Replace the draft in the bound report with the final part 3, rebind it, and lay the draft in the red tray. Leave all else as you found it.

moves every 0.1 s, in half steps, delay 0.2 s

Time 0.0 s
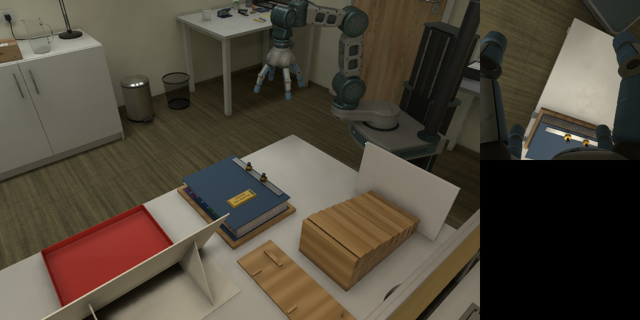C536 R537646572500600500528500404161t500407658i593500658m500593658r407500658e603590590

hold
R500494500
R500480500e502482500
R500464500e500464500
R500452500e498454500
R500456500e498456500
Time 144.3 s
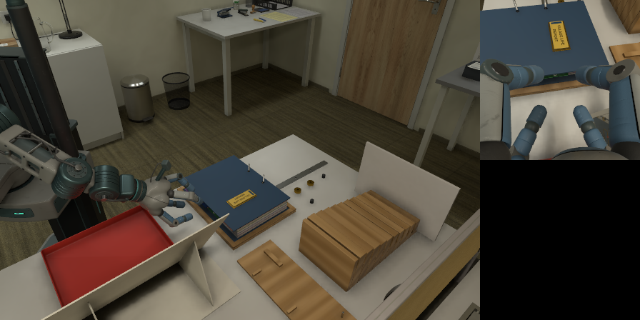C536 R460679440569560541499557418061t500460657i540500657m500540658r460500658e356605421

R509508502505490493500
R504502501503496495500
R500500500
R500500500
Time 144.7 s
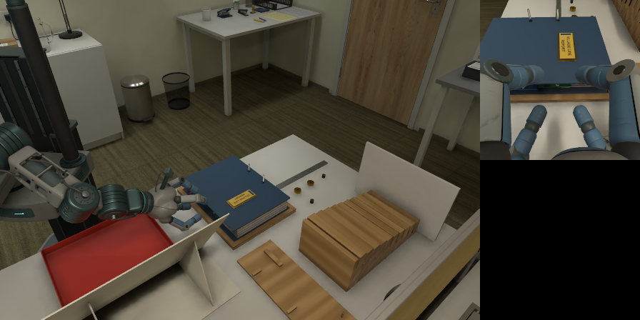C536 R464681441568551552514561422061t500460657i540500657m500540658r460500658e362613416

hold
hold
hold
R505506505502500498500i499500500m500499500r502500500
R512516512t500504499i494500498m500493498r507500498
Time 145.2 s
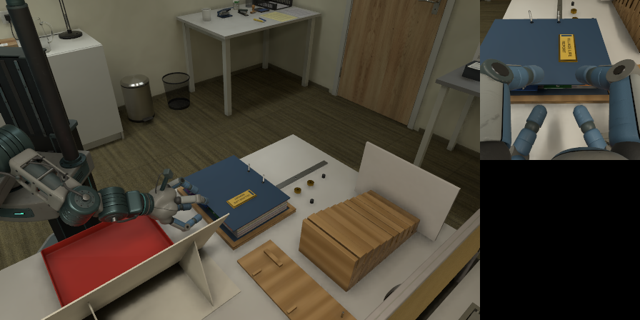C536 R464682441569550553515561422061t500460657i540500657m500540658r460500658e362614415

R523532522505498495500t500500501i499500500m500499500r501500500
R532544530507498493500t500501500r499500500
R535548532506500491500
R532546530506500491500
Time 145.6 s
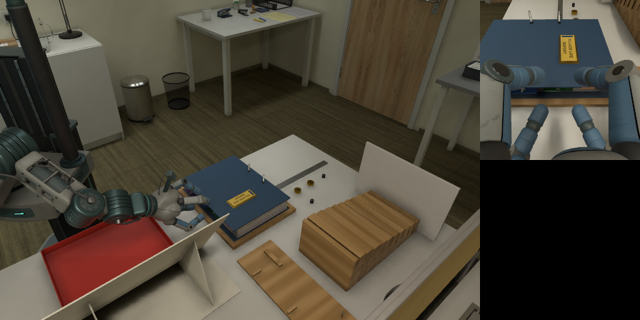C536 R467686445570547555517563424056t500461657i537500657m500537657r464500657e367620416

R523536522e524546506
R517528513
R510518508502502498500
R508516509
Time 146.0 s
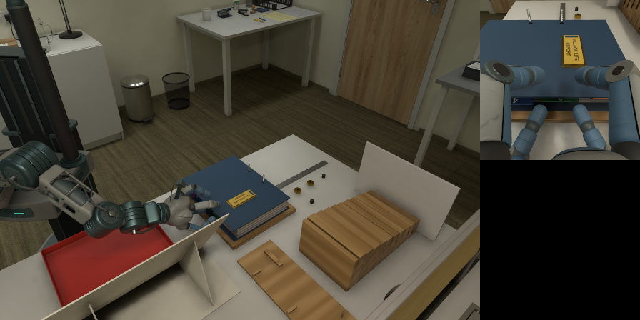C536 R473694450571542556520565427058t500462657i538500657m500538657r461500657e372628417

R507510507
R507506507
R509504504
R507502505
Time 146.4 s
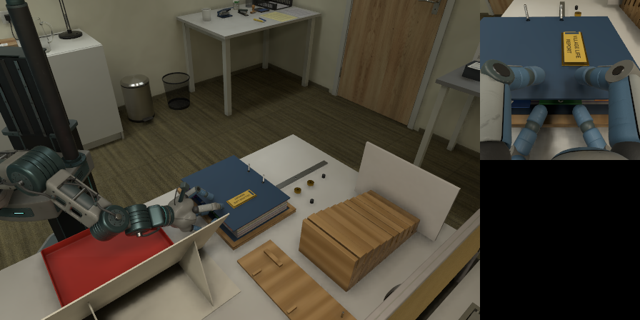C536 R475697452572540556521565427058t500462657i538500657m500538657r461500657e374631418

R505500505
R503500504
hold
hold
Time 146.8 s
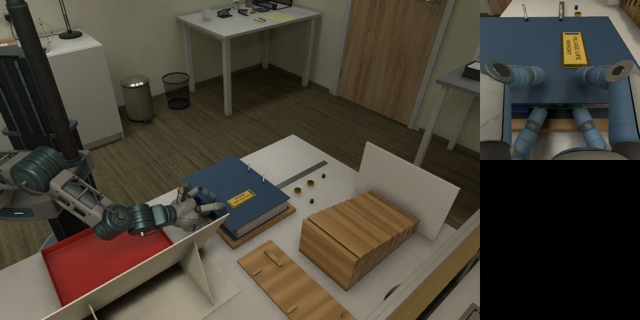C536 R477698453572540556521565427058t500462657i538500657m500538657r461500657e376632419

hold
R500498500
R500496500500500498500
R498492498502500498500
R498488498502500498500
R498484498503500495500
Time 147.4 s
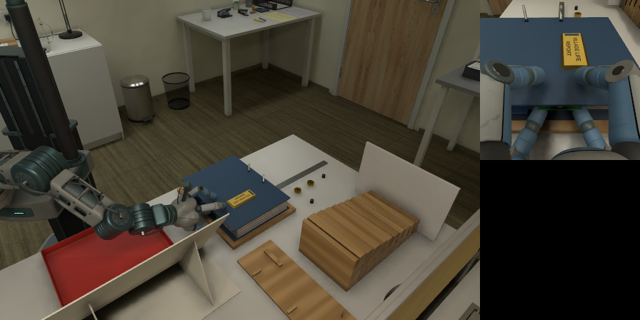C536 R477698453572540556521565427058t500462657i538500657m500539657r461500657e376632419

R498480500
R500478502503500495500
R503478504503500495500r502500499
R503480506503500495500m500498499
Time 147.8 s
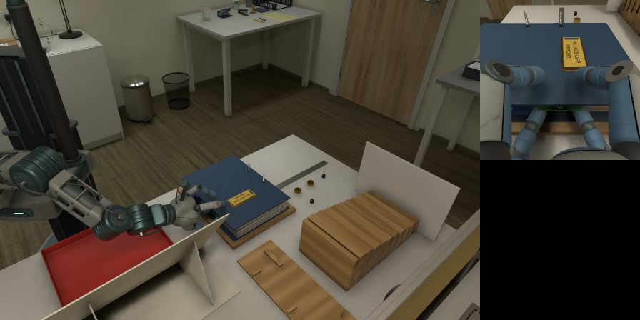C536 R477696453573538557522566428060t500462657i538500657m500540658r460500658e375631418

R502480510505500493500r503500499
R503484516507498493500m500497499
R502488522506498491500r504500499
R503490528508500490500m500496499
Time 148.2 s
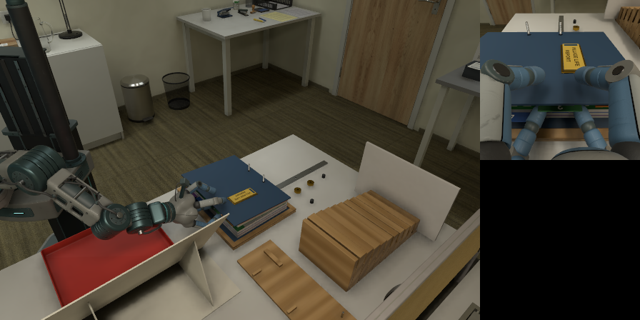C536 R477691453575533558525567430061t500462657i538500657m500541658r459500658e374631418

R500492531508500490500m500495499
R502494532506500491500r504500500
R502498532506500491500m500495499
R504496532507500493500r505500500
